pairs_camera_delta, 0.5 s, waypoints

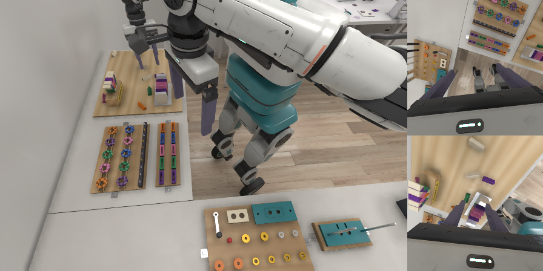R -246 -327 879, 7 71 70, 91 -34 25, 62. L -30 -62 482, -2 56 83, -52 -71 47, 128. Base. Camera 1532, 2 -56 -83

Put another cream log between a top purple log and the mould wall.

R: position x=-56 y=-7 z=+94 rotation rx=-8.0 ry=-5.2 rz=-17.7 | base forward=+0 left=+0 turn_left=+0.0
